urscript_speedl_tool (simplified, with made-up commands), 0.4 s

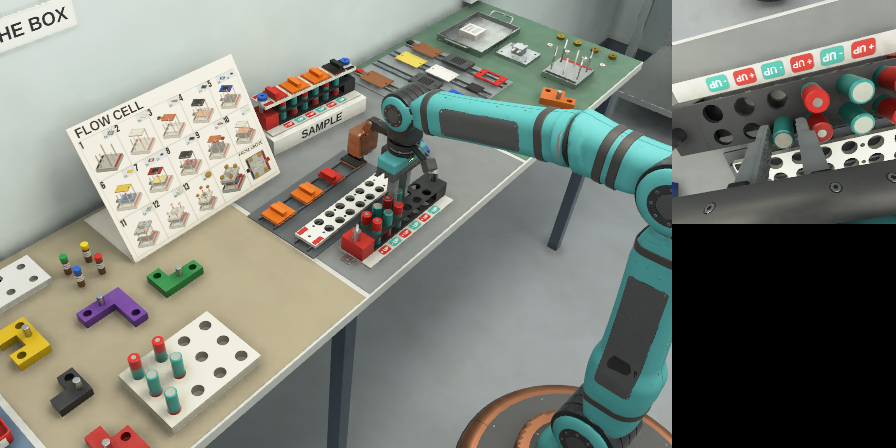R 167 963 1146, 0 100 0, -67 0 -74, 27. Camera 1030, 2 68 73, 100 -3 0

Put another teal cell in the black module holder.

speedl(in_tool([0.000, 0.069, -0.134, 0.00, 0.00, 0.00]), a=5)
rq_move(193)
